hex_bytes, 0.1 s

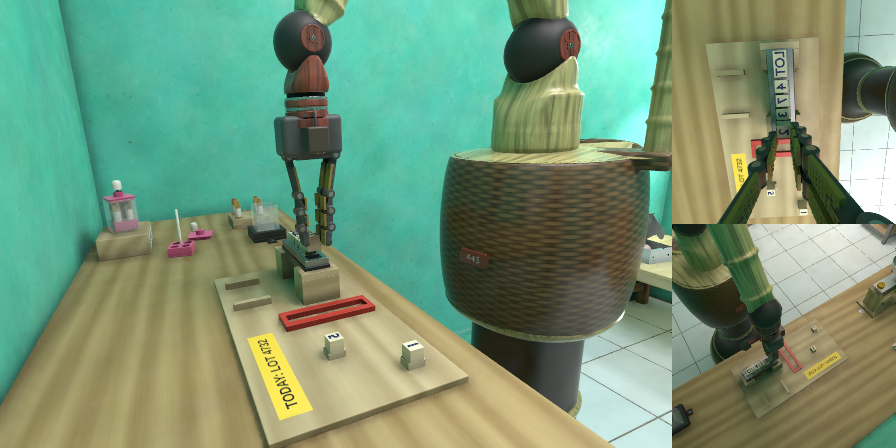R -42 173 611, 0 100 0, 93 0 38, 18. Camera 295, -1 26 97, 100 4 0

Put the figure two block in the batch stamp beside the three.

80280081E800800800FFF
